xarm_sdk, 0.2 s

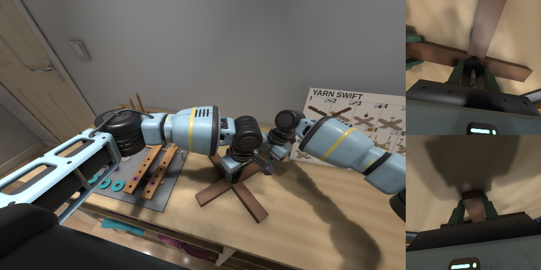R 569 -123 23, -23 24 -94, -72 -70 -1, 40. L 478 -28 45, 0 0 -100, -71 70 0, 41. Base. Head 14 43. Camera 197 20 489, 71 17 -68, 24 -97 0
right.set_servo_cartesian([569.0, -122.5, 22.8, -179.5, 19.3, -45.6])
right.set_gripper_position(309)
left.set_servo_cartesian([477.6, -27.6, 44.9, -179.8, 0.0, -134.4])
left.set_gripper_position(320)
base.move(0.0, 0.0, 0.0)
head.move(13.8, 42.9)

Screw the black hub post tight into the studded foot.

right.set_servo_cartesian([568.9, -122.6, 23.0, -179.4, 19.3, -45.6])
right.set_gripper_position(299)
left.set_servo_cartesian([477.6, -27.7, 44.9, -180.3, 0.2, -153.9])
left.set_gripper_position(274)
base.move(0.0, -0.2, 0.0)
head.move(13.6, 42.8)
